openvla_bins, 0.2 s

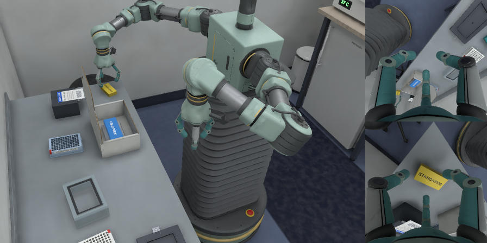R -373 -204 1668, -4 75 66, 62 54 -57, 76, tips 0 -46 147, 40 23 146, -40 23 146. L 35 50 1054, -4 75 66, 0 66 -75, 49, tips 0 32 147, 28 -16 147, -28 -16 146. Base. Camera 1842, 4 -75 -66

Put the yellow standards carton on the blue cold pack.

127 135 133 128 128 128 137 128 128 128 128 128 128 128 128 128 128 128 128 128 128 128 88 128 128 128 128 128 128 128 128 128 128 128 128
